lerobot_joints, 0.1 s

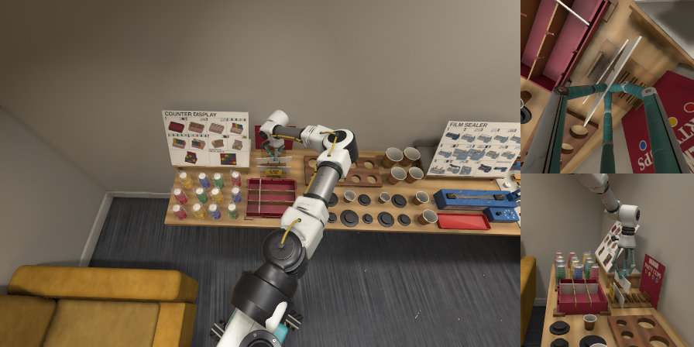R joints 75 94 -104 87 92 -61 48, 322 -736 117, 0 0 -100, 56 -83 0, 0, tips 0 -6 198, 4 4 199, -3 3 199. Torso joints 510. Base. Head -59 60. Camera 8 -72 1213, 26 -43 -87, -86 -52 0
{"j1.pos": 75.0, "j2.pos": 93.6, "j3.pos": -104.2, "j4.pos": 86.7, "j5.pos": 92.5, "j6.pos": -60.7, "j7.pos": 48.3, "grip.pos": 0, "thumb_x.pos": 0.0, "thumb_y.pos": -6.3, "thumb_z.pos": 198.4, "index_x.pos": 4.0, "index_y.pos": 3.5, "index_z.pos": 198.6, "middle_x.pos": -3.4, "middle_y.pos": 3.5, "middle_z.pos": 199.0, "t1.pos": 510.1, "forward.pos": 0.0, "left.pos": 0.0, "turn_left.pos": 0.0, "pan.pos": -59.0, "tilt.pos": 59.5}

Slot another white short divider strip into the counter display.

{"j1.pos": 74.2, "j2.pos": 99.4, "j3.pos": -102.5, "j4.pos": 99.2, "j5.pos": 89.0, "j6.pos": -62.2, "j7.pos": 31.3, "grip.pos": 21, "thumb_x.pos": 0.0, "thumb_y.pos": 17.1, "thumb_z.pos": 187.5, "index_x.pos": -24.5, "index_y.pos": -14.7, "index_z.pos": 182.8, "middle_x.pos": 23.7, "middle_y.pos": -15.5, "middle_z.pos": 183.0, "t1.pos": 509.7, "forward.pos": -0.1, "left.pos": 0.0, "turn_left.pos": 0.0, "pan.pos": -58.9, "tilt.pos": 59.5}
